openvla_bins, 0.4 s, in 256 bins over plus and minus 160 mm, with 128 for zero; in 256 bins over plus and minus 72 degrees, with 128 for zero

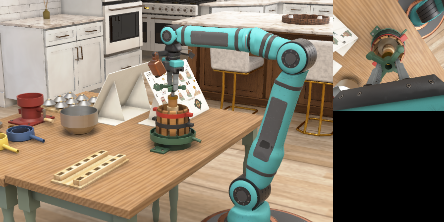R 27 -105 2284, 0 96 27, 49 24 -84, 37. Camera 798, 0 -96 -28

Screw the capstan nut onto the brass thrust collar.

128 130 129 128 184 144 0
